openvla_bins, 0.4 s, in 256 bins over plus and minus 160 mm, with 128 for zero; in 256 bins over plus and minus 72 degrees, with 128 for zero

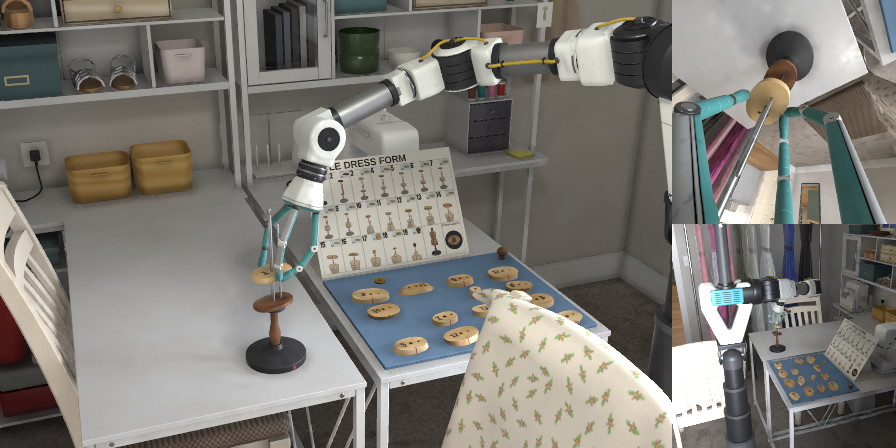R -112 103 1630, -29 95 11, 66 28 -70, 35, tips 0 -63 199, 4 2 200, -4 2 200. Base. Camera 1698, -1 -92 -39

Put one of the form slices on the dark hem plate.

128 156 140 128 128 128 54 128 128 128 128 128 128 128 128 128 128 128 128
